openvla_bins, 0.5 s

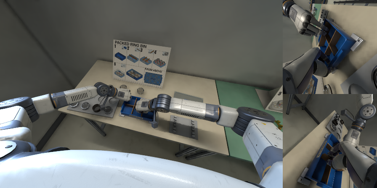R 7 112 687, 5 39 92, -97 -21 15, 0, tips 15 41 124, 23 53 125, 5 53 126, -10 40 59, -21 39 54. L -98 32 770, 13 11 99, -96 -22 15, 0, tips 11 -35 125, 18 -46 122, 6 -45 63, -10 -43 56, -22 -42 51. Base. Head 9 54. Camera 671, 0 -58 -81

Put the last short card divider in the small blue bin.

128 132 134 132 129 128 0 128 128 128 128 128 128 128 127 127 128 128 127 128 129 127 128 128 128 128 128 128 1 128 128 128 128 128 128 128 128 128 128 128 128 128 128 128 128 128 128 128 128
